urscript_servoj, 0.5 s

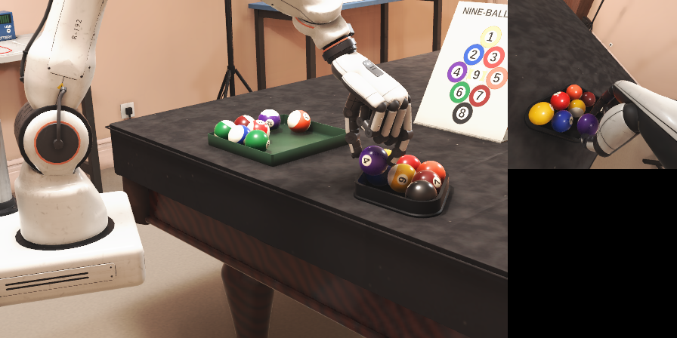R joints -7 14 106 -48 53 59, 643 -1 88, -8 7 -99, 70 -70 -11, 30, tips 21 32 176, 21 103 178, 9 64 89, -15 61 80, -31 60 72. Torso joints 405. Camera 96 -1301 534, 22 92 -32, 97 -25 -5
servoj([-0.1173, 0.2357, 1.8486, -0.8431, 0.9329, 1.0228])
rq_move(199)
set_thumb([0.021, 0.032, 0.176])
set_index([0.021, 0.103, 0.178])
set_middle([0.009, 0.064, 0.089])
set_ring([-0.015, 0.061, 0.080])
set_little([-0.031, 0.060, 0.072])
set_torso([0.405])

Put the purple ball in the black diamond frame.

servoj([-0.1095, 0.2674, 1.8953, -0.8651, 0.8523, 1.1044])
rq_move(227)
set_thumb([0.023, 0.056, 0.170])
set_index([0.024, 0.079, 0.172])
set_ring([-0.014, 0.061, 0.079])
